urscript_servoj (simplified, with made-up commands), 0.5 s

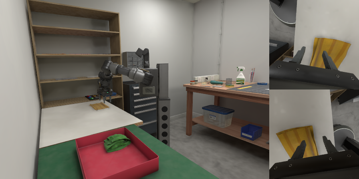R joints 108 17 -122 91 -64 17 42, 568 -174 60, 0 0 -100, -86 -51 -1, 58. L joints 110 -9 -118 90 -59 20 130, 486 -35 59, 1 0 -100, 86 51 1, 58. Torso joints 644. Base. Camera 163 1585 461, 1 -99 -17, -100 -1 -3
right: servoj([1.8913, 0.3026, -2.1226, 1.5798, -1.1110, 0.2988, 0.7310])
right: rq_move(120)
left: servoj([1.9260, -0.1535, -2.0643, 1.5746, -1.0244, 0.3405, 2.2680])
left: rq_move(120)
set_torso([0.644])
set_base([0.000, 0.000, 0.0000])

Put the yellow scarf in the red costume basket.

right: servoj([1.8000, 0.2747, -2.1601, 1.5164, -1.0301, 0.2255, 0.7149])
left: servoj([1.8323, -0.1733, -2.1266, 1.5266, -1.0011, 0.2564, 2.2372])
set_torso([0.645])
set_base([0.000, 0.000, -0.0001])
